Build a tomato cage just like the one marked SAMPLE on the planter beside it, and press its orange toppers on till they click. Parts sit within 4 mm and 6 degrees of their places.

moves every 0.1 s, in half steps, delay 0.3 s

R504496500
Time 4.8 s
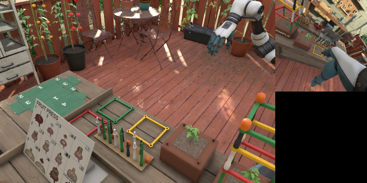C536 R608610490500600500420501440096t515488623i521606624m504606625r487607622l472604602e681617517

hold
Ri501500500r500489501l500498501
R502496498i502500500m501500500r500458494l502476507
Ri502500500m502500500r502437467l506446496
Rm502500500r503450448l507439468
Rl505462455
Rl501489465
Rl500500486
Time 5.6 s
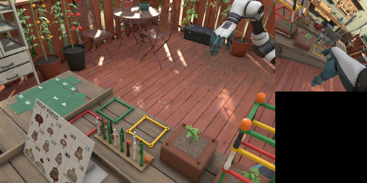C536 R607610490500600500420501439096t515488623i523605624m506606625r489543590l477549597e681617517

Rr500501495l501500495
R502496500l501501497
R498500500l500501497
R490504501500500502500r500500499l500501499
R480510502498502504500
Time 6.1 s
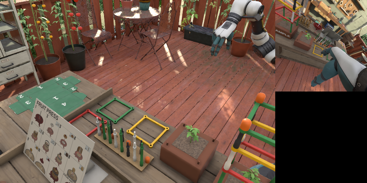C536 R607610490500600500420501439096t515488623i523606624m506606625r490540567l479538561e681617517

R470516502
R462524501498502506500
R454528500498504506500
R445534494497504508500
R441536489498504506500
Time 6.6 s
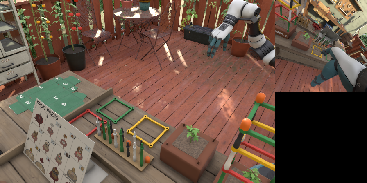C536 R602614491498600499420498440096t515488623i523606624m506606625r490540566l479539560e676622516

R436538479499504508500e437558465
R434538473499504508500e436558457
R433538463497504508500e427566442
R432538455499504508500e433558437
R436534447499506508500
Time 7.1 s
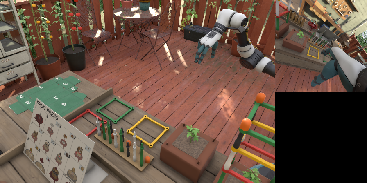C536 R586623487492600497418492443096t515488623i523606624m506606625r490540566l479539560e661636509

R439530439501506508500
R444524432501504508500
R450520426500504506500
R458514423500504506500
R466508424500504506500
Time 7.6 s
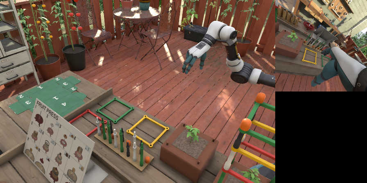C536 R569632473485599496417486447096t515488623i523606624m506606625r490540566l479539560e646649492

R474502428500502506500
R479498433500502506500
R485498439
R490496447502502504500
R494494456
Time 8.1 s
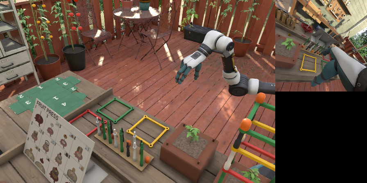C536 R561635457482598497416483449096t515488623i523606624m506606625r490540566l479539560e637654473

R497492468
R501494482500500502500
R501496492
hold
hold
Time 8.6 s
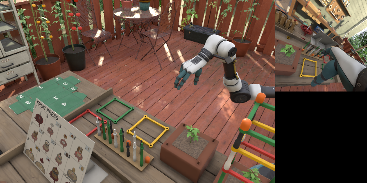C536 R558634447480598498416481449096t515488623i523606624m506606625r490540566l479539560e634655462

hold
hold
hold
R506494500
R508492499
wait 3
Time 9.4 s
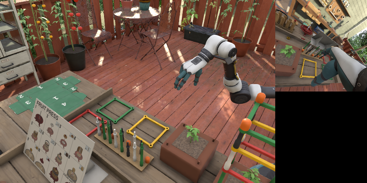C536 R559634447479598498416481449096t515488623i523606624m506606625r490540566l479539560e634655462

hold
R504488502
R504478502e504482500
R506464502e506468502
R506454502500500502500e510456503
R506448502e510450497
R504442500e509440491
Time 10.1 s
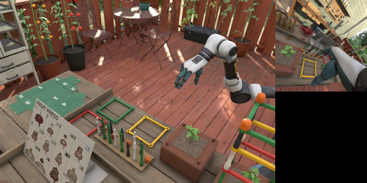C536 R559630447479598498416481449096t515488623i523606624m506606625r490540566l479539560e634651462

R504436498500500500500e509434487
R504440498e509436491
R502446498e510442495
R502450498e510446499
R502448500e510442497
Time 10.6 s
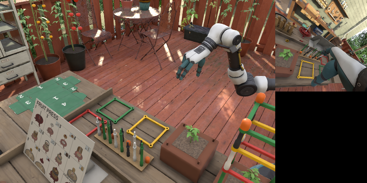C536 R560617448479598497416481450096t515488623i523606624m506606625r490540566l479539560e637637460

R504448500e510444499
R504450498e510446499
R504450498e510446499
R502448500e508444499
R502448500e508442497
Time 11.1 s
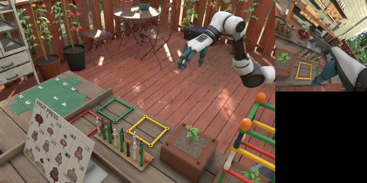C536 R559607448479598497416481449096t515488623i523606624m506606625r490540566l479539560e639623459

R502450498e508446499
R504448498e508444499
R504448498e508444499
R504450500e506446500
R502454498e506450500
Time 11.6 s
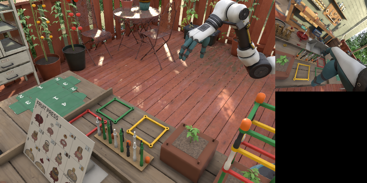C536 R559595448479598497416481449096t515488623i523606624m506606625r490540566l479539560e641610458

R502456498e506452502
R504452498e506448502
R504452500e506448502
R504452500e504448502
R502456498e504452502
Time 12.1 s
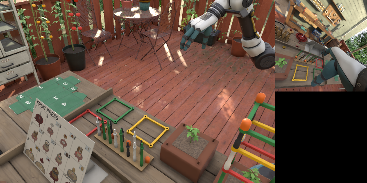C536 R559583447479598497416481449096t515488623i523606624m506606625r490540566l479539560e643597457

R502462498e504458506
R504472498e505468508
R504482500e503480508
hold
R504496500500500500500
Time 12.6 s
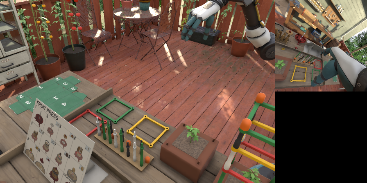C536 R559574447479598498416481449096t515488623i523606624m506606625r490540566l479539560e644587457

hold
hold
hold
hold
B500499501
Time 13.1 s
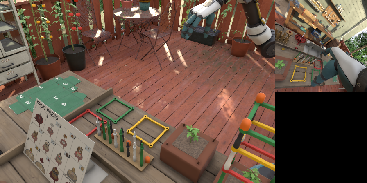C536 R559574447479598498416481449096t515488623i523606624m506606625r490540566l479539560e644587458

B499497502
B498495504
B497492506
B496490507
B496487509
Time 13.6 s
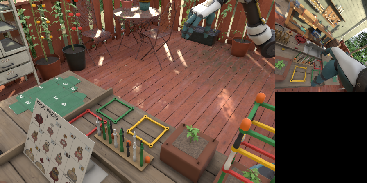C536 R558574447479598497416481449096t515488623i523606624m506606625r490540566l479539560e643586458

B495485511
B494483512
B493481514
B493479515
B492476517
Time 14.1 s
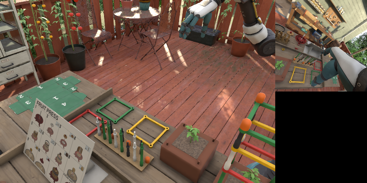C536 R555574447480598497418481446096t515488623i523606624m506606625r490540566l479539560e640586461

B491474519
B490473520
B490471521
B490469523
B489466525
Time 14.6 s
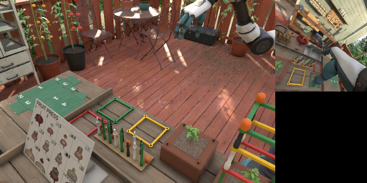C536 R549574447480598495422481440096t515488623i523606624m506606625r490540566l479539560e633586466

B488465525
B488463526
B487462527
B487461529
B486459530
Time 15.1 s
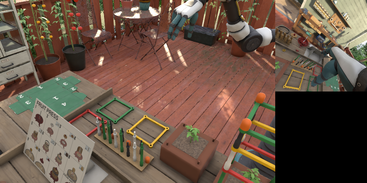C536 R541574446480598493428481434096t515488623i523606624m506606625r490540566l479539560e623586472

B486458531
B486457531
B486456532
B485455532
B485454533
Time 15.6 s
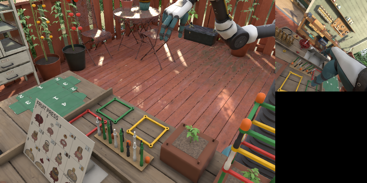C536 R532574443481598491436481426096t515488623i523606624m506606625r490540566l479539560e611586478

B485453534
B485453534
B484452535
B484452535
B484452535
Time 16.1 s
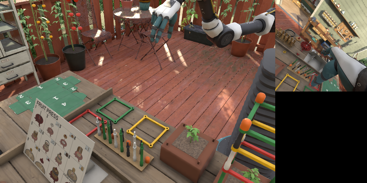C536 R521574439482598489445481419096t515488623i523606624m506606625r490540566l479539560e596586484

B485453534
B485452534
B484452535
B484452535
B485453534
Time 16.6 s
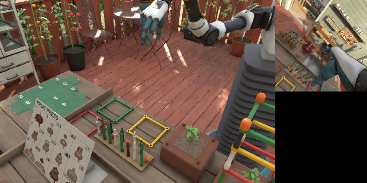C536 R513573435484598487455481413096t515488623i523606624m506606625r490540566l479539560e580586488

B485453534
B485454534
B485455533
B485455532
B485456531
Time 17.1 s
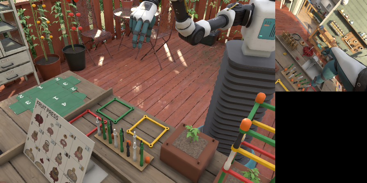C536 R503574428486598485467481408096t515488623i523606624m506606625r490540566l479539560e564586489

B486458531
B487459530
B487459529
B487461528
B487463527
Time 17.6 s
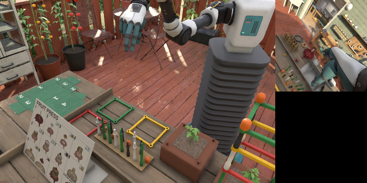C536 R496574422487598484476481405096t515488623i523606624m506606625r490540566l479539560e549586489

B488465526
B489467524
B490468523
B490470522
B490472520
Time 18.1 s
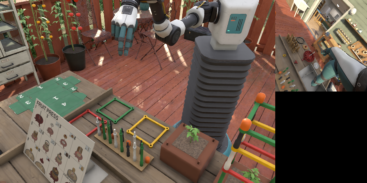C536 R490573416489598482486481403096t515488623i523606624m506606625r490540566l479539560e536586488

B491474519
B492476518
B493478516
B493480514
B494482513
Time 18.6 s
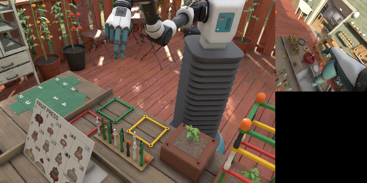C536 R486573411490598482493481402096t515488623i523606624m506606625r490540566l479539560e527586486

B494485511
B495487509
B496489508
B497492507
B498494505
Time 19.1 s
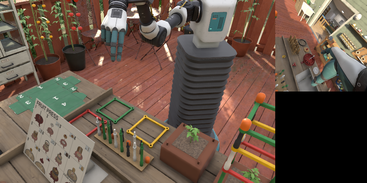C536 R483573407491598481497481402096t515488623i523606624m506606625r490540566l479539560e521586484

B499496502
hold
hold
hold
R508516501t500506501i500491501m500493500
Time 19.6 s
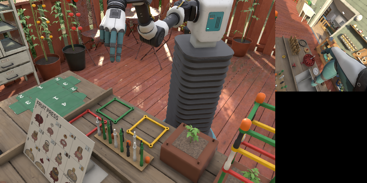C536 R483574406491598481499481402096t515488623i523606624m506606625r490540566l479539560e519586484

R512542497502498500500t500512501i500485501m500488500
R519574492506498498500t500512501i501486500m500488500
R525592488506496498500t500513500i501489500m500488500
R529608488508496497500t500512500i500488500m500488500
R531612485508496497500t500513500i500487500m500488500
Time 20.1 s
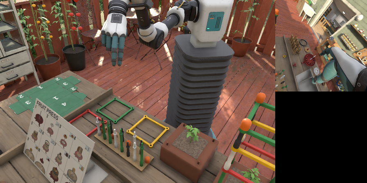C536 R485583405492598483499483401077t515500624i524590625m506594625r490540566l479539560e518592485

R531614487508496495500t500512500i500488500m500488500
R531612487506496496500t500511500i500488500m500488500
R531614487506496498500t500510500i500495500m500488500
R533614485508496497500t500509500i500495500m500495500
R531614485508496497500t500503500m500495500
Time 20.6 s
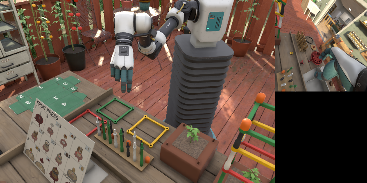C536 R492611401495599489502489401039t515518624i524571625m506575625r490540566l479539560e518608491

R531614485508496497500t500503500
R531614485506496498500t500505499i499496499m500495499r500500499l500500499
R531614485506496498500t500502500i500499500m500499500r500499500
R531614487508496497500i500501500r499500500
R529610488508496497500r500500501
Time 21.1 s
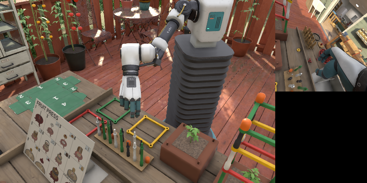C536 R498637398498600494505495400027t515525624i524567625m506567625r490540566l479539560e523619493

R525602490i500501500
R517594493502498500500
R510580497
R506566500500500500500r500500499
R502556502
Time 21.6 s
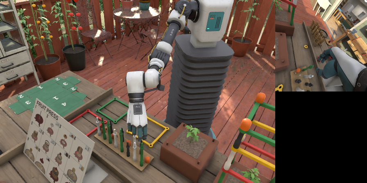C536 R505666394500600500508500400027t515526624i524568625m506567625r490540567l479539559e531624492

R502554504500500500500
R504550504l500500501
R504542502
R502524502
hold
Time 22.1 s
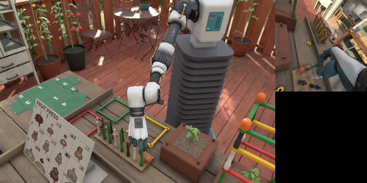C536 R505679394500600500508500400027t515526624i524568625m506567625r490540566l479539559e534624491

R502496504
hold
hold
hold
Rt500505500i500495500m500495500
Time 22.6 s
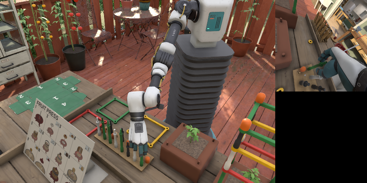C536 R505683394500600500508500400027t515526624i524568625m506567625r490540566l479539560e535624490

hold
Rt500505500i500495500m500495500
Rt500505500i500495500m500495500
Rt500504500i500495500m500495500
Rt500505500i500495500m500495500
Rt500505500i500495500m500494500
Rt500500499i500495500m500494500
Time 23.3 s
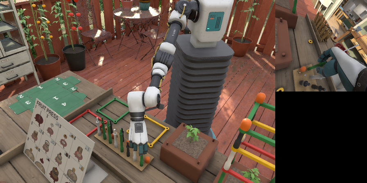C536 R505683394500600500508500400013t515533625i524561625m506560626r490540566l479539560e535624490

Rt500504499i500499500m500498499l500500499
Rt501509497i499498499m500498498r500500498l500500498
Rt501512497r500500497l501500497
Rt501509497i499497498m500497498r500500497
R502484504t500509498i499495498m500495498r500500497l501501497
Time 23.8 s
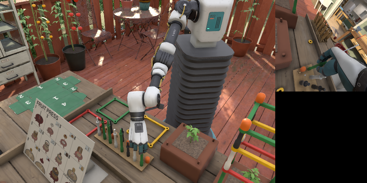C536 R505683394500600500508500400007t515535625i524557626m506556626r490540565l478539559e535624490

R502464504i499494498r500500497
R502438504r500500497l500500498
R502416504t501509497r500500497l500500498
R512406497500498500500
R529402488500496500500r500501498l500501498
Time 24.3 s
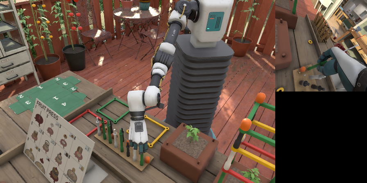C536 R505679394500600500508500400006t515536625i524557625m506556626r490540561l479540555e534625491

R554416474500492500500
R577438462500488500500t501510497r499501498l500501498
R594460450500486500500
R602472448500484500500r499501499l500501499
R606478447498484500500r500502499
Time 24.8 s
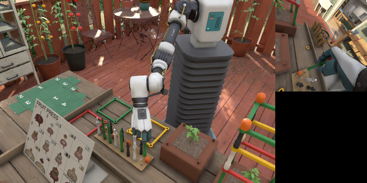C536 R511659391500600500511500401006t515536624i524557625m506556626r491541558l479541552e537621487

R609478453498482500500m499494497
R611478463498482500500t501511497
R613474479500482500500
R614476499500482498500i499494498m500495498
R616476521498480498500
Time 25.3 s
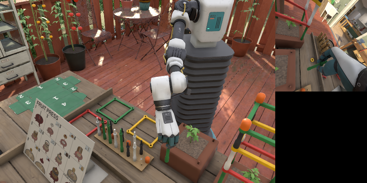C536 R538654377500600499526499404005t515536624i524557625m506556625r490543556l478542551e552609477

R610476543498480500500t502511496
R601476562498480500500t502512496
R592478575500482500500
R585480585500482498500
R579480590502484498500
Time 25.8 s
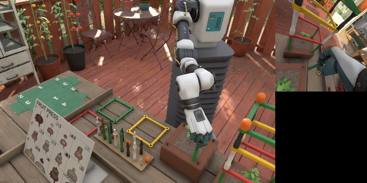C536 R565648382500600498541498409005t515537624i524557625m506556625r490543556l478542551e564619480

R578482592502484498500
R573492586502484500500
R564510573500486500500
R544526553500490500500
R524538528
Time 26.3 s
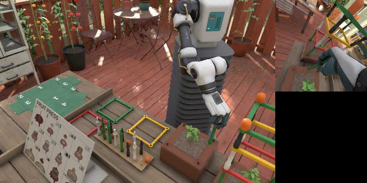C536 R584645402501600498553497415005t515537624i524557626m506556625r490543556l478542551e575634492

R509532511
R502518502502500500500
hold
hold
R502496504i498493497
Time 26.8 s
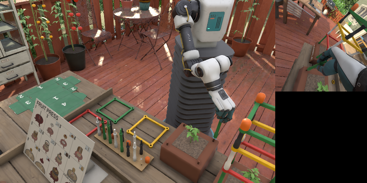C536 R589652409502600498557497418005t515537624i524557626m506556625r490543556l478542551e579640498

hold
hold
hold
R500502502
R498506500
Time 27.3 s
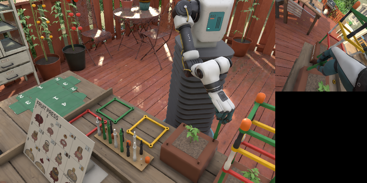C536 R589652409502600499557498418005t515537624i524557625m506556625r490543556l478542551e579640498

R498508502
R500504502
R502508502
R502510502
R502514502
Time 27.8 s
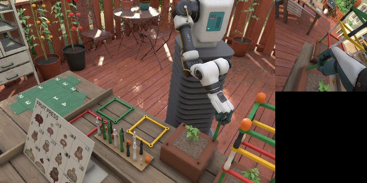C536 R589654409502600499557498418005t515537624i524557625m506556625r490543556l478542551e578640499

R502514502
R502514502
R500512504
R500508504
hold
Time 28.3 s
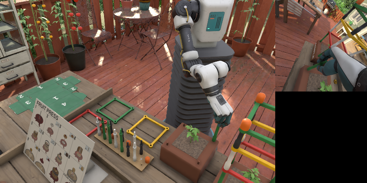C536 R589658409502600499557498418005t515537624i524557625m506556625r490543556l478542551e578641500

R502500502
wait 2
R502500502t500506498i499496499m500498499
Rt500499500i500499500m500499500
Rt500498500i500502500m500502500
Rt500496500i500504500m500504500
Rt500491500i500511500m500513500r500499502l500499501
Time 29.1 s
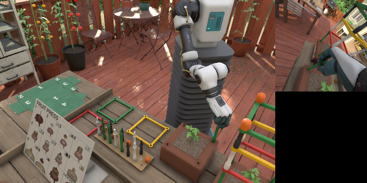C536 R589659409502600498557498418006t515536624i524558625m506556625r490543556l478542551e578642500

Rt500491500i500511500m500512500r500497503l500500503
Rt500494500i500506500m500507500r500498506l500499504
Rt500498500r500499504l501497504
Rl501498504
Rr500500502l501499504
